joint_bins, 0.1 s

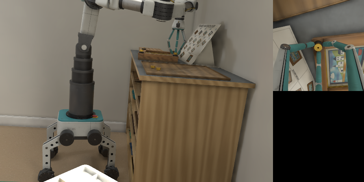R joints 85 39 -73 90 -99 100 103, 578 -135 869, 0 0 -100, -59 81 0, 29, tips 0 -21 199, 18 11 199, -17 11 199. Torso joints 268. Base. Camera -66 -1785 1016, 23 94 -23, 97 -22 8

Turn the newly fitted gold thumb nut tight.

129 129 127 128 129 127 82 45 128 128 128 128 128 128 128 128 128 128 128 128 128
